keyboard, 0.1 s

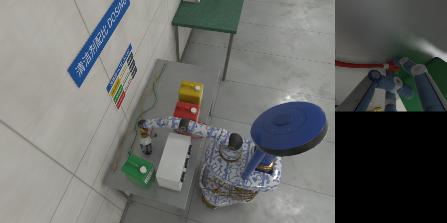R -289 1743 717, 4 86 -50, 6 -50 -86, 23, tips 0 28 102, 14 6 150, -14 6 151. Base. Camera 2559, -6 85 53, 100 8 0

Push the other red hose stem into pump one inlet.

> r7 w1 e2 x16
